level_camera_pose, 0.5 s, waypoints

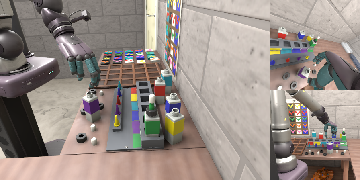R -154 228 504, -2 100 -2, 74 0 -67, 56, tips 15 11 124, 24 82 126, 6 83 125, -10 40 66, -21 39 60. Base. Camera 370, -2 47 88, 100 4 0
R461557376498600498574500433056t500500500i500500500m500500500r500500500l500500500 B500500500

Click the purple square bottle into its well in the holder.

R462564376491599489574500433056m500499500r500499499
